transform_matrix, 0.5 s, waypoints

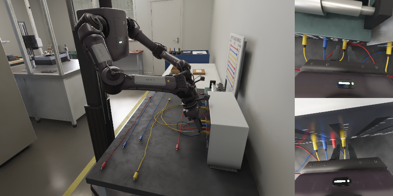R 601 -192 70, 41 -2 -91, -3 -100 0, 24. L 600 92 70, 50 1 -87, 4 -100 1, 24. Base. Camera 574 -964 551, -28 88 -39, 96 28 -5
right matrix: 0.912 -0.034 0.408 0.601 -0.030 -0.999 -0.015 -0.192 0.408 0.002 -0.913 0.070; gripper: 0.024
left matrix: 0.867 0.037 0.497 0.600 0.034 -0.999 0.014 0.092 0.497 0.005 -0.868 0.070; gripper: 0.024
base: 0.000 0.000 0.000

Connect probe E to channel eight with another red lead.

right matrix: 0.734 -0.581 0.351 0.553 -0.514 -0.814 -0.271 -0.228 0.443 0.019 -0.896 0.086
left matrix: 0.704 0.583 0.406 0.549 0.506 -0.812 0.290 0.245 0.499 0.001 -0.867 0.086
